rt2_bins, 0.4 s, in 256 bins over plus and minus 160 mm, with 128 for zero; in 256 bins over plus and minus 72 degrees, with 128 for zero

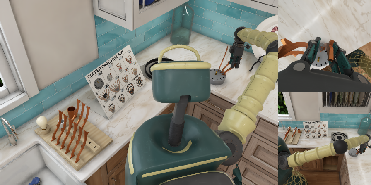R 785 -735 140, -2 -5 -100, -95 31 0, 34. Base. Camera -445 257 1143, 72 -19 -66, -24 -97 1

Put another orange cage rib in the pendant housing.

0 133 149 137 128 128 132 178 128 128 128
